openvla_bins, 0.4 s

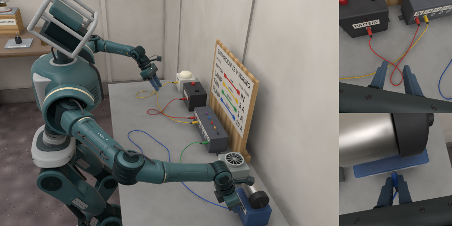R 238 344 1122, 35 72 59, 21 56 -80, 11. L -61 -141 1655, 49 81 32, -31 51 -81, 32. Base. Camera 957, 3 -83 -56

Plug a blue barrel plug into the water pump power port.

129 128 128 128 128 128 1 128 128 128 128 128 128 75 128 128 128
